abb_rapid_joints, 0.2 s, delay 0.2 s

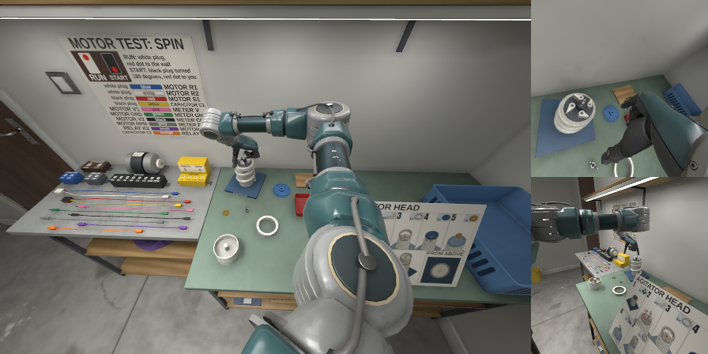R joints 93 69 -101 92 63 -108 132, 479 -480 234, 0 0 -100, -37 -93 0, 65, tips 15 -7 125, 15 102 125, 6 44 74, -10 41 66, -21 39 60. Torso joints 769. Base. Head -55 45. Camera 100 -72 693, 40 -58 -71, -82 -57 0
MoveAbsJ [93.1,69.1,-100.6,91.9,63.5,-108.0,131.6], vmax, fine, tool0;
g_MoveTo 64.5;
Set_thumb [14.9,-6.8,124.5];
Set_index [14.9,102.0,124.8];
Set_middle [6.4,43.5,73.9];
Set_ring [-9.6,40.5,65.7];
Set_little [-21.3,39.4,59.8];
Set_torso [769.0];
Set_base [0.0,0.0,0.0];
Set_head [-55.0,45.1];

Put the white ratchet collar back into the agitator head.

MoveAbsJ [87.2,77.3,-102.0,112.0,60.1,-105.9,139.8], vmax, fine, tool0;
g_MoveTo 70.0;
Set_thumb [15.0,-10.5,123.5];
Set_index [15.1,104.1,124.2];
Set_middle [6.4,43.6,73.7];
Set_ring [-9.6,40.3,65.4];
Set_little [-21.0,39.4,59.1];
Set_base [0.1,0.1,0.0];
